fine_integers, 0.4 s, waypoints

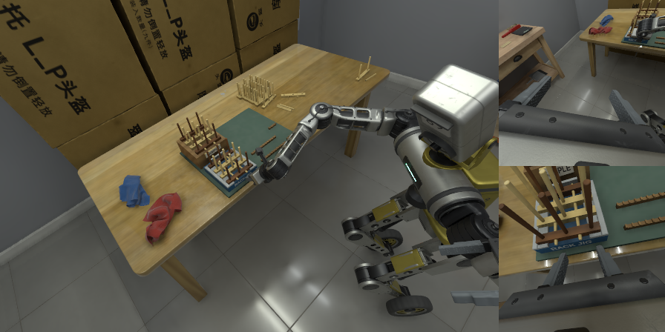R 627 -196 71, 49 -52 -70, -73 -68 0, 54. L 204 336 347, 85 -16 -50, -37 -86 -36, 110. Base. Camera 535 516 912, 10 -67 -74, -99 1 -13
62718,-19562,7109,24210,-10550,10261,5370,20416,33571,34695,-24937,7898,-15072,11000,0,0,0

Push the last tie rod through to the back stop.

60479,-17389,14806,22726,-9012,13791,11000,20423,33554,34700,-24937,7901,-15069,11000,-5,2,-1
